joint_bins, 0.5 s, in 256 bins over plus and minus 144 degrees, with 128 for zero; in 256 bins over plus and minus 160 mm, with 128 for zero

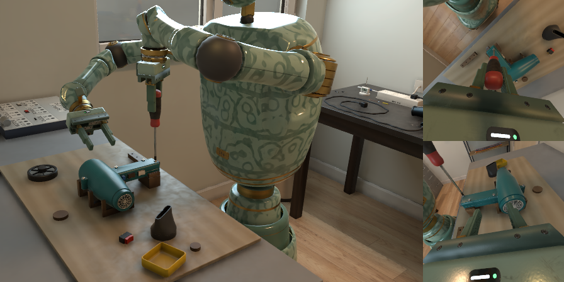R joints 78 62 -88 100 -49 56 -104, 472 -158 120, 0 91 -42, 100 1 1, 56. L joints 112 6 -83 105 142 -116 -94, 367 -40 245, 1 -1 -100, 79 61 0, 29. Torso joints 276. Base. Camera 926 902 586, -58 -72 -37, -79 61 4

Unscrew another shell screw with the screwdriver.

128 128 128 128 128 128 128 129 140 128 117 128 129 144 173 3 128 128 128 128
